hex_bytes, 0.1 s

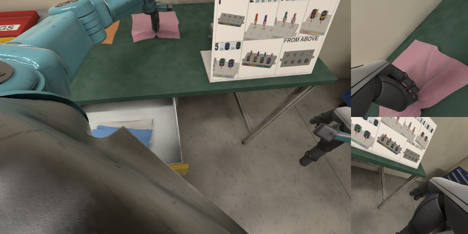R 312 325 126, 0 100 0, 59 0 81, 96, tips 15 -12 123, 21 106 124, 4 106 125. L -97 423 732, -1 100 1, 6 1 -100, 0, tips 17 -45 122, 25 -54 125, 5 -52 123. Base. Head 40 60. Camera 1298, 0 87 50, 100 0 0

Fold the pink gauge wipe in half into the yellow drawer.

8008008008008008000008008008008008008008008008008038407F47F480C7F2FF3800800800800800800800800800800800800800800
